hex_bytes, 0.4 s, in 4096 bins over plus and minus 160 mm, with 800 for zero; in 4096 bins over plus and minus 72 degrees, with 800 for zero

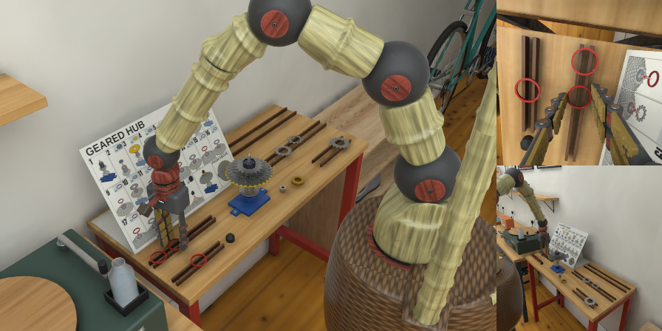R -194 886 861, 1 100 0, -87 1 50, 39. Base. Camera 919, 0 60 80, 100 1 0

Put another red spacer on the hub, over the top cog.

7FB808763800800800C8C800800800
